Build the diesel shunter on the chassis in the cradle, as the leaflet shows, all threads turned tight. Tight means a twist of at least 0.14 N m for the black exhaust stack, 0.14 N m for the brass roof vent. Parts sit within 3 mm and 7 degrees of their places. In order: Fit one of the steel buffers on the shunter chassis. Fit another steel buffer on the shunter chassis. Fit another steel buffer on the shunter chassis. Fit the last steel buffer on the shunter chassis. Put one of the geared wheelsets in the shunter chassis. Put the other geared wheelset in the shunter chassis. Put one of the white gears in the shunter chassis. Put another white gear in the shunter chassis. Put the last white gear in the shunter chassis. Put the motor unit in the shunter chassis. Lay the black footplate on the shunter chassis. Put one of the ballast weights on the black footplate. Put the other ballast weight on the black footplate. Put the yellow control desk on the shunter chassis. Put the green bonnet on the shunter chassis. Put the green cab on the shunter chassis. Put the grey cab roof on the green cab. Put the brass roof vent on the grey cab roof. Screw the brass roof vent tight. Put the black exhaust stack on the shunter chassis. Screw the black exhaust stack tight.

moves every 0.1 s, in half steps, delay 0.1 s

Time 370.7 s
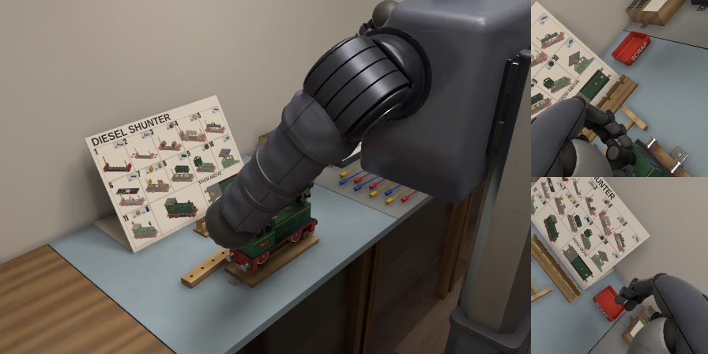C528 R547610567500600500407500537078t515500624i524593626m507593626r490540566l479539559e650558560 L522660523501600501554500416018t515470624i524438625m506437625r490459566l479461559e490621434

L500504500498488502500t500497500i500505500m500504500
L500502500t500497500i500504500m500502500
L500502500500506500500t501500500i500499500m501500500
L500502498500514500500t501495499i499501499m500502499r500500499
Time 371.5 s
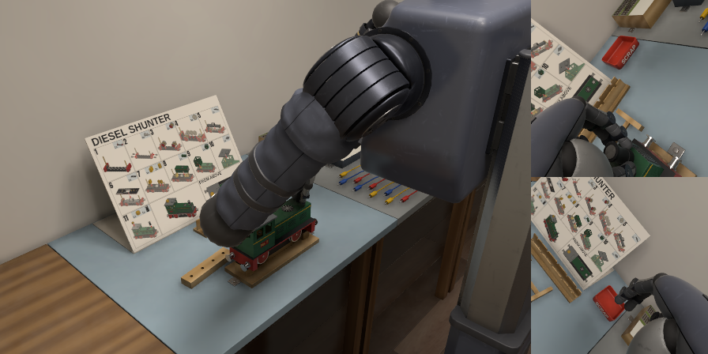C528 R547610567500600500407500537078t515500624i524593626m507593626r490540566l479539559e650558560 L522660523499600500523500403012t516467624i524441625m507440625r490460563l479460557e481616432

L494494501502588498500i499506498l501499498e424432497
L494496503502580498500r500500497l500500498
L495496506502574500500l500500498
L495496506502570500500r500499497l500500498
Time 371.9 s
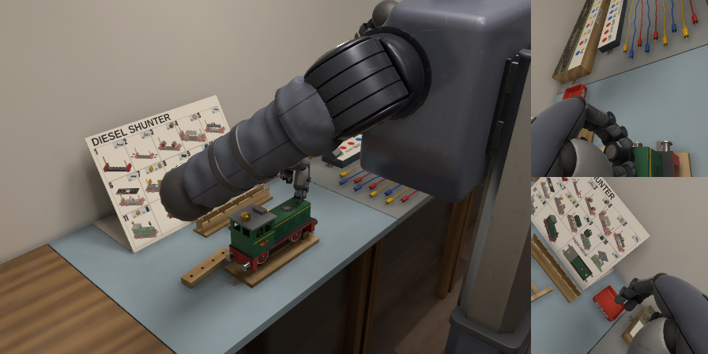C528 R547610567500600500407500537078t515500624i524593626m507593626r490540566l479539559e650558559 L522660523500600501462501408012t516467624i524441625m507440625r490460560l479460554e468602434

L500496504502568498500
L502496502502568498500r500499498l500499498
L504496502500568498500
L504496502500570498500r500499498
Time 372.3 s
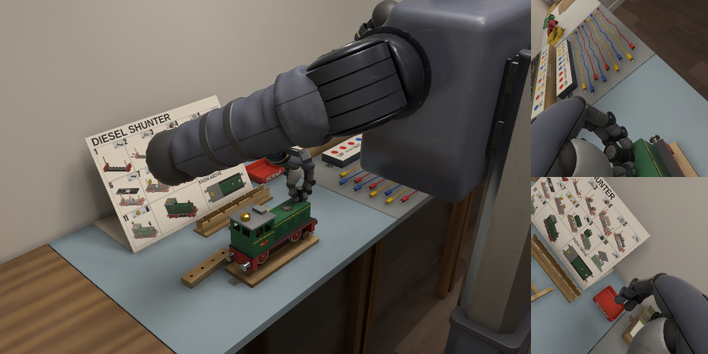C528 R546610567500600500407500537078t515500624i524593626m507593626r490540566l479539559e650558560 L522660523501600501421501438012t516468624i524441625m507440625r490459557l478459552e465592442

L504494502502574498500
L504494502500578498500
L504494502500584498500
L502494502500590498500
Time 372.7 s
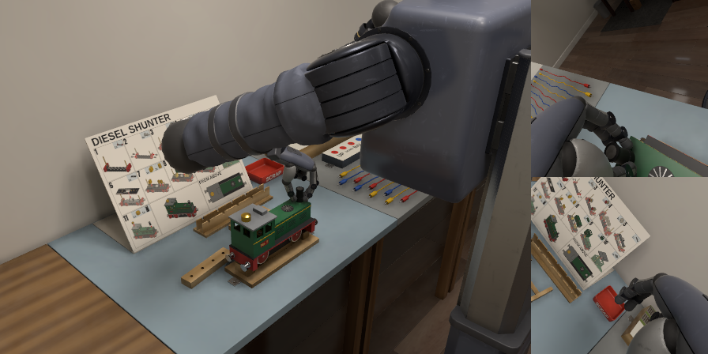C528 R546610567500600500407500537078t515500624i524593626m507593626r490540566l479539559e650558560 L522660523502600501400502492012t516468624i524441625m507440625r490458556l478459551e472592453

L502494504500596500500t497489496r500499500
L502496504500598502500
L502498502500584504500
L502500502502564504500
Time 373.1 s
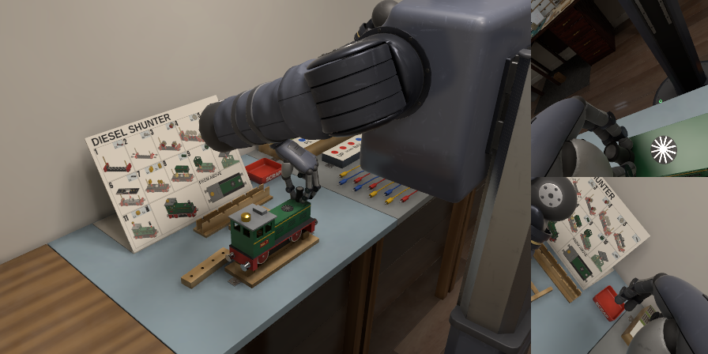C528 R547610567500600500407500537078t515500624i524593626m507593626r490540566l479539559e650558560 L522660523501600499418501557012t516467624i524441625m507440625r490457556l478459551e486589468

L502500502502536502500
hold
hold
hold
